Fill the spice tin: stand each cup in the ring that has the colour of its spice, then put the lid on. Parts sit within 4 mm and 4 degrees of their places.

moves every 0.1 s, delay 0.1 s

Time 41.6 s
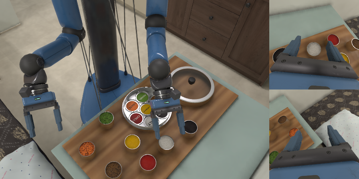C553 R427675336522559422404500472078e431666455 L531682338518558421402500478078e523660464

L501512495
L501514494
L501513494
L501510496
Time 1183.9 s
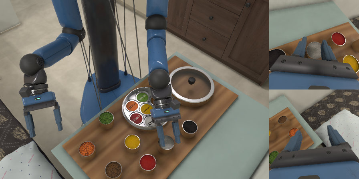C553 R427675336522559422404500472078e431666455 L532691334518558420402500478045e523659461

L499478504
L498478507
L498489508
L499501507
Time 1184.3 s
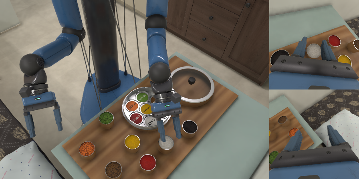C553 R427675336522559422404500472078e431666455 L531683336518558420402500478049e523659462

hold
L500502501
hold
hold
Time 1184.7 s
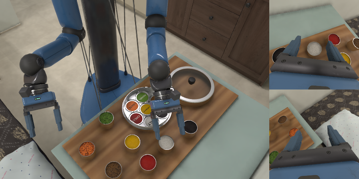C553 R427675336522559422404500472078e431666455 L531683338518558420402500478078e523660464

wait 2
L501506497
L501512494
L502514494
L501512495
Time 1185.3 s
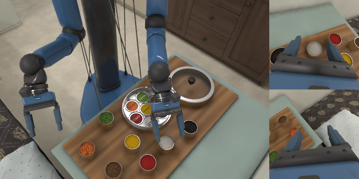C553 R427675336522559422404500472078e431666455 L531686337518558420402500478078e523659463

L501509496
L500506497500500500467
L500503498
L500502499
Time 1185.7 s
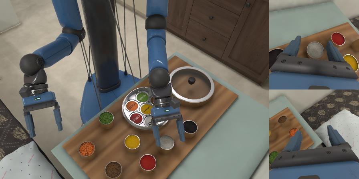C553 R427675336522559422404500472078e431666455 L532691335518558420402500478078e523659461

hold
hold
hold
hold
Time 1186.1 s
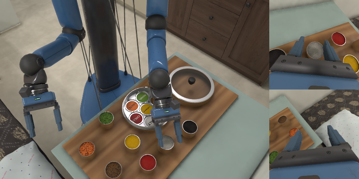C553 R427675336522559422404500472078e431666455 L532691334518558420402500478051e523659461

hold
hold
L500492500
L500484501500500500533
L499478504
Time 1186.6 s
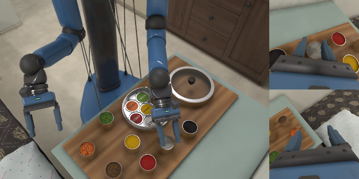C553 R427675336522559422404500472078e431666455 L532690334518558420402500478045e523659461

L498478508
L498489508
L499501506
L499504503
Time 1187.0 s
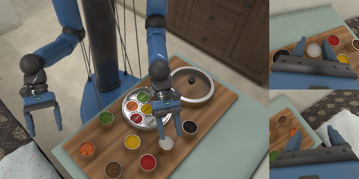C553 R427675336522559422404500472078e431666455 L531682337518558420402500478057e523659463

L500502501
hold
hold
hold
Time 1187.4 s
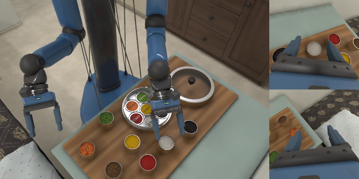C553 R427675336522559422404500472078e431666455 L531684338518558420402500478078e523660464

hold
L500506497
L501512494
L501514494
L501512495
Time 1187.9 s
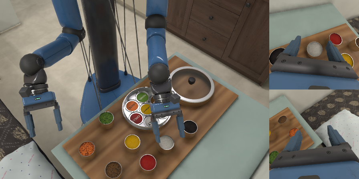C553 R427675336522559422404500472078e431666455 L532687336518558420402500478078e523659463

L501509496
L501505497500500501467
L500503499
L500502499500500500500
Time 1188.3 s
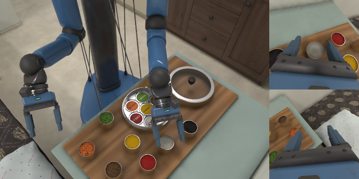C553 R427675336522559422404500472078e431666455 L532691335518558420402500478078e523659461

hold
hold
hold
hold
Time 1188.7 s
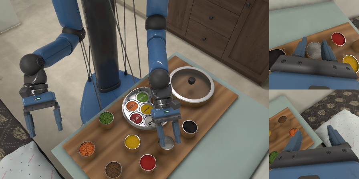C553 R427675336522559422404500472078e431666455 L532691334518558420402500478045e523659461

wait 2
L500492501
L500484501500500500533
L499479504
L498478507
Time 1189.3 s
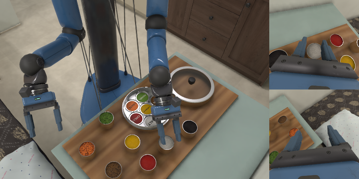C553 R427675336522559422404500472078e431666455 L532687335518558420402500478045e523659461

L498489508
L499501506
L499504503
L500502501
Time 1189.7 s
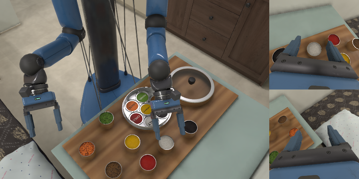C553 R427675336522559422404500472078e431666455 L531683338518558420402500478078e523660464

hold
hold
L501506498
L501512495
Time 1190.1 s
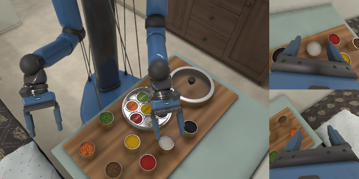C553 R427675336522559422404500472078e431666455 L531684338518558420402500478078e523660464

L501513494
L501512494
L501509496
L501506497500500500467
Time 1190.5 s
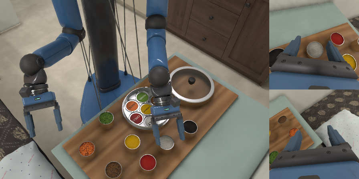C553 R427675336522559422404500472078e431666455 L532690335518558420402500478078e523659462

L500504499
L500502500
hold
L500500500
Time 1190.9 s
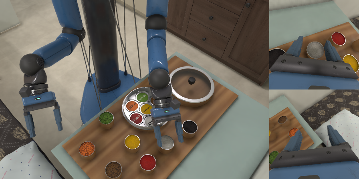C553 R427675336522559422404500472078e431666455 L532691335518558421402500478060e523659461

hold
hold
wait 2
L500492500
L500484501500500500533
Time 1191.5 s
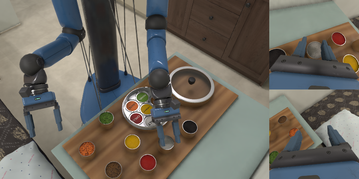C553 R427675336522559422404500472078e431666455 L532691335518558421402500478045e523659461

L499478504
L498478507
L498489508
L499501506
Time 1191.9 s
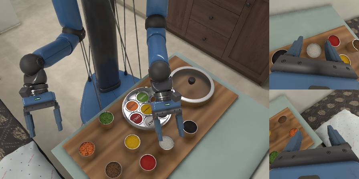C553 R427675336522559422404500472078e431666455 L531682337518558420402500478073e523659462

L500504503
L500502501
hold
hold
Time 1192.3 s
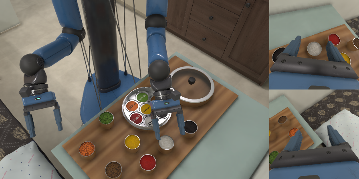C553 R427675336522559422404500472078e431666455 L531683338518558421402500478078e523660464

L500506497
L501513495
L502514494
L502512494
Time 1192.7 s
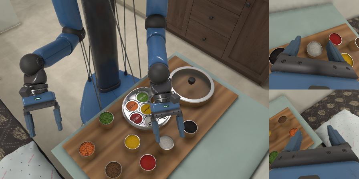C553 R427675336522559422404500472078e431666455 L531687337518558421402500478078e523659463

L501509496
L500506498500500500467
L500503499
L500502499
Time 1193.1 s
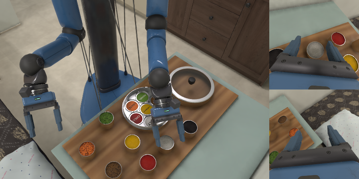C553 R427675336522559422404500472078e431666455 L532691335518558421402500478078e523659461

hold
hold
hold
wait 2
L500492500
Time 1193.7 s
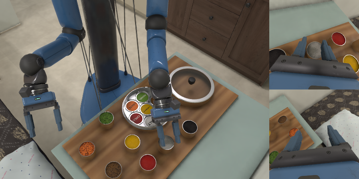C553 R427675336522559422404500472078e431666455 L532691334518558421402500478045e523659461

L500484501500500500533
L499478504
L498478508
L498489508
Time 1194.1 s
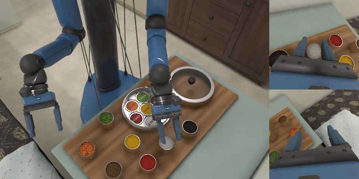C553 R427675336522559422404500472078e431666455 L532685335518558421402500478045e523659461

L499501506
L499504503
L500502501
hold
